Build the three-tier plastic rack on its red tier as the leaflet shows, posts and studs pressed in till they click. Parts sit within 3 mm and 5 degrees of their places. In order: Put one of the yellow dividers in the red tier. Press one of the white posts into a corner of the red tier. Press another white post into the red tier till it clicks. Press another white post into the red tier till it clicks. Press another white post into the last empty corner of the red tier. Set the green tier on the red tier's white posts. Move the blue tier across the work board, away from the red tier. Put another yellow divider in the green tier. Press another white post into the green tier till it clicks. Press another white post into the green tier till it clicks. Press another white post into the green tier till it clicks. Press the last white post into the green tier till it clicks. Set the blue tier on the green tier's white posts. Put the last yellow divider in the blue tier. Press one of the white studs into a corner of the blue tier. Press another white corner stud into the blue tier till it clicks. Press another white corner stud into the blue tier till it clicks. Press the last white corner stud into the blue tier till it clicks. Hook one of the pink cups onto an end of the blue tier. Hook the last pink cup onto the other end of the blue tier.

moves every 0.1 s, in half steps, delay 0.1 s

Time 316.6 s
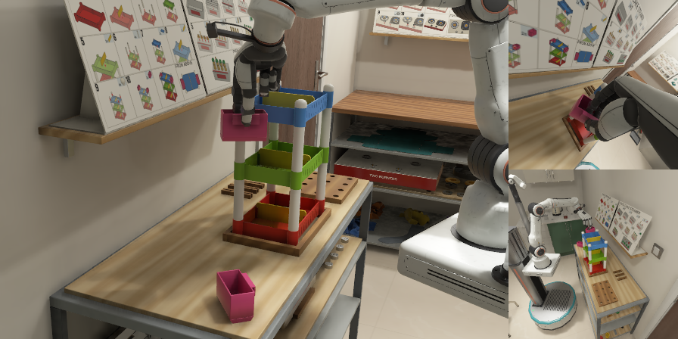C518 R498568567496600508489492599005t522552676i534579678m508579677r486560580l469560572e611504546

R530402541499518496500
R531414557501518497500
R535428575501520497500
R537442589499518498500
R538458599499518498500
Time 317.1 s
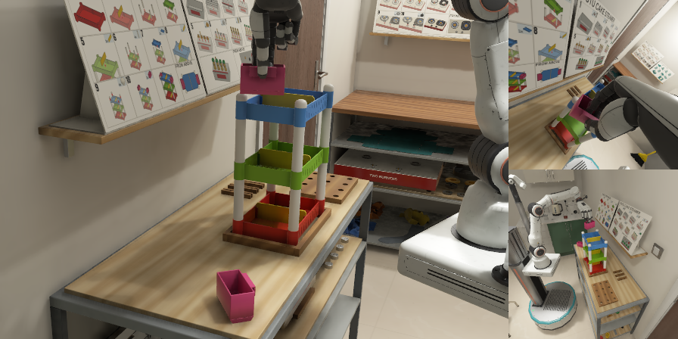C518 R507545582499600508507493600005t522552676i534579678m508579677r486560580l469560572e612504549

R539470601501518497500
R541482602501516497500
R545486605502516499500
R544494604502516499500
R544500604502516499500
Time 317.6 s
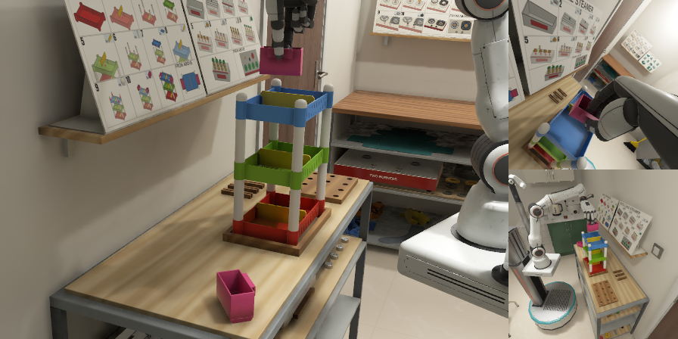C518 R518539609500600506521494597005t522552676i534579678m508579677r486560580l469560572e614503554

R544510604504516499500
R546516603504516499500
R545526599502514499500
R541536596502512499500
R538550586503512501500
